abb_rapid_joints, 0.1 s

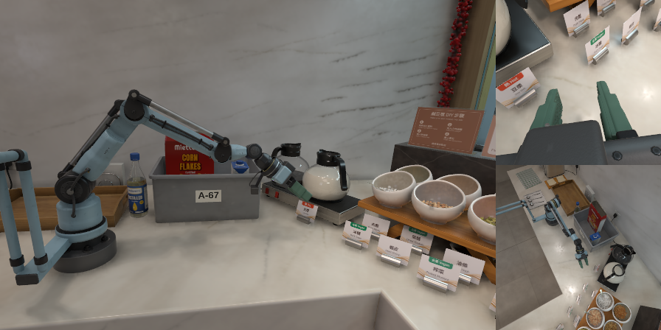R joints -6 39 118 -15 41 6, 640 32 1051, 77 -9 -63, 4 -98 18, 44. Camera 324 -747 1362, 17 95 -26, 99 -16 3
MoveAbsJ [-6.2,39.1,118.0,-15.2,41.1,6.1], vmax, fine, tool0;
g_MoveTo 44.4;

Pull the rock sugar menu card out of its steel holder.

MoveAbsJ [-4.7,52.5,122.3,-22.5,31.3,9.1], vmax, fine, tool0;
